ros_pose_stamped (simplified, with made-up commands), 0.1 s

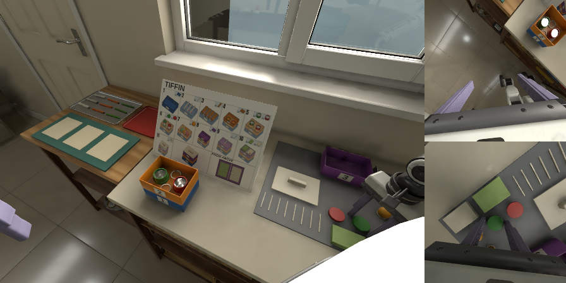R 181 -535 23, 0 0 -100, 100 -7 0, 57. L 362 251 295, 0 0 -100, 0 -100 0, 128. Base. Head -24 44. Camera 145 -33 585, 66 -29 -70, -41 -91 0
right_pose: {position: {x: 0.1806, y: -0.5351, z: 0.0227}, orientation: {x: 0.730, y: 0.683, z: 0.000, w: 0.000}}
right_gripper: {position: 0.0570}
left_pose: {position: {x: 0.3622, y: 0.2509, z: 0.2948}, orientation: {x: -1.000, y: 0.000, z: 0.000, w: 0.000}}
left_gripper: {position: 0.1280}
base: {forward: 0.0000, left: 0.0000, turn_left: 0.000}
head: {pan: -0.418, tilt: 0.769}

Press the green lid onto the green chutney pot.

right_pose: {position: {x: 0.1805, y: -0.5351, z: 0.0227}, orientation: {x: 0.730, y: 0.683, z: 0.000, w: 0.000}}
right_gripper: {position: 0.0170}
left_pose: {position: {x: 0.3623, y: 0.2512, z: 0.2946}, orientation: {x: -1.000, y: 0.000, z: 0.000, w: 0.000}}
base: {forward: 0.0001, left: 0.0000, turn_left: 0.000}
head: {pan: -0.416, tilt: 0.768}
